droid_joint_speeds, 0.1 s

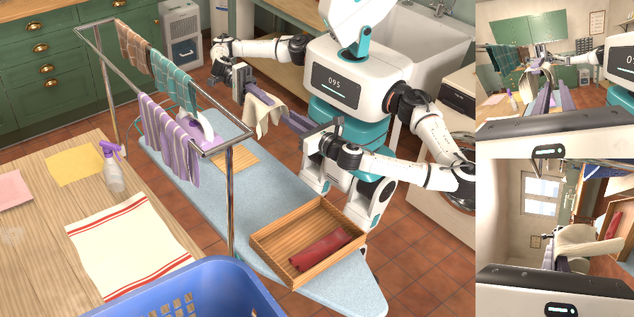R joints 67 63 -57 120 -26 35 28, 408 -33 1251, 8 100 0, 0 0 -100, 2. L joints 82 63 -80 120 -13 39 102, 366 10 1208, -9 -99 -6, -100 9 0, 22. Torso joints 398. Base. Camera 1276 843 2102, -49 -58 -66, -76 65 -1

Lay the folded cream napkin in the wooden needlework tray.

[0.00, 0.00, 0.00, 0.00, 0.00, 0.00, 0.00, 0.97, -0.01, -0.02, 0.00, 0.00, 0.01, 0.00, 0.00, 1.00, 0.000, 0.000, 0.000, 0.00]
